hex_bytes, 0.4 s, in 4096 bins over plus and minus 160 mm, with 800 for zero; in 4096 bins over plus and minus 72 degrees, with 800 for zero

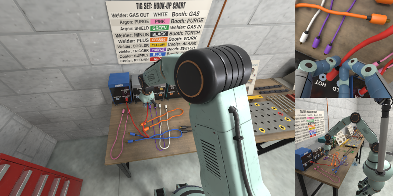R -6 568 483, -3 98 18, -99 0 -13, 1, tips 0 -14 146, 2 2 146, -7 4 142. Base. Head -8 46. Camera 685, 0 72 69, 100 0 0

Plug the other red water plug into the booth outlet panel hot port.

63E7EFA56800800800D5F800800800800800800800800800800800800800800
